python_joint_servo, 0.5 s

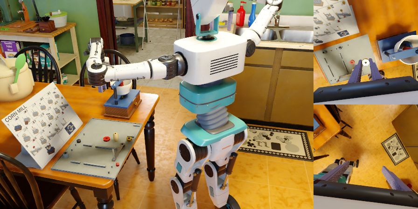R joints -9 128 32 100 -49 100 -152, 364 -355 1215, 0 0 -100, 0 -100 0, 128. L joints 92 77 -83 102 92 -99 61, 415 433 1009, 0 0 -100, 59 -81 0, 27. Torso joints 391. Base. Camera -1022 916 1732, 76 -43 -49, -51 -86 -3
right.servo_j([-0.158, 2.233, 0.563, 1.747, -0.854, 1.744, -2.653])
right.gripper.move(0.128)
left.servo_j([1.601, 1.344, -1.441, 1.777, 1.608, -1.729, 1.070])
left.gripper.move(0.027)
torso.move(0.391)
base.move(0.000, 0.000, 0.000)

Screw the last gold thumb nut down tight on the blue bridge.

right.servo_j([-0.157, 2.233, 0.563, 1.748, -0.854, 1.744, -2.653])
left.servo_j([1.670, 1.041, -1.384, 1.643, 1.642, -1.837, 1.530])
left.gripper.move(0.000)
